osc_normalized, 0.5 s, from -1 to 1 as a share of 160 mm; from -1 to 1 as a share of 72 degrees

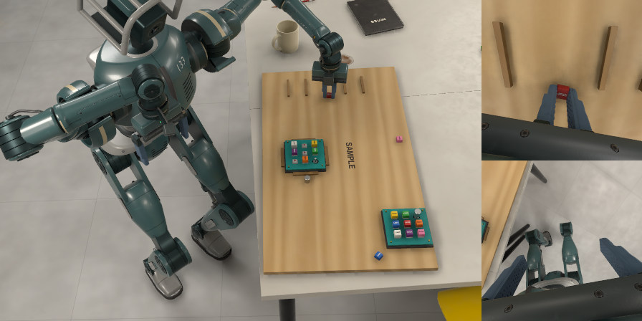R 322 -144 374, 0 0 -100, 0 -100 0, 110. L 236 531 28, 0 0 -100, 81 59 0, 16. Base. Camera 1239 -591 1450, -53 38 -76, 66 75 -8

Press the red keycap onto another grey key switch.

[0.000, 0.000, 0.000, 0.000, 0.000, 0.000, -1.00, 0.049, -0.094, 0.209, -0.006, -0.003, 0.079, 0.99, 0.000, 0.000, 0.000]
